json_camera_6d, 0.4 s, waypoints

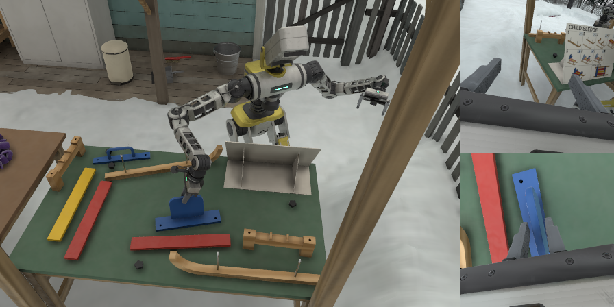R -191 183 1494, -38 71 59, -18 -69 71, 26. L 693 -219 1765, -47 73 -50, -88 -32 35, 110. Base. Camera 1318, 2 -72 -69
{"right": {"position": [-0.191, 0.183, 1.494], "rotation": [-0.906, -0.167, -0.389, -0.177, -0.686, 0.706], "gripper": 0.026}, "left": {"position": [0.693, -0.219, 1.765], "rotation": [-0.090, -0.601, -0.794, -0.880, -0.324, 0.346], "gripper": 0.110}, "base": [0.000, 0.000, 0.000]}

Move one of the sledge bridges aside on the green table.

{"right": {"position": [-0.190, 0.136, 1.448], "rotation": [-0.906, -0.168, -0.389, -0.177, -0.686, 0.706], "gripper": 0.026}, "left": {"position": [0.693, -0.219, 1.765], "rotation": [-0.090, -0.601, -0.794, -0.880, -0.324, 0.346], "gripper": 0.110}, "base": [0.000, 0.000, 0.000]}
